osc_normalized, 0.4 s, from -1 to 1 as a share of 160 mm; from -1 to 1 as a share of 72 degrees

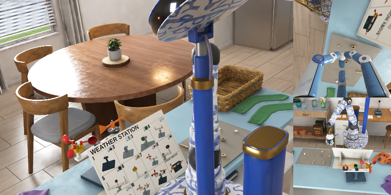R 258 -262 152, 0 0 -100, 97 -23 0, 11, tips 0 -14 146, 12 7 147, -11 6 146. Base. Camera -594 828 1048, 67 -60 -43, -70 -71 -10

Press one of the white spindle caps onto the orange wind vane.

[0.611, -0.149, 0.227, 0.000, 0.000, 0.000, 1.00, 0.000, 0.000, 0.000, 0.000, 0.000, 0.000, 0.000, 0.000, 0.000, 0.000, 0.000, 0.000]
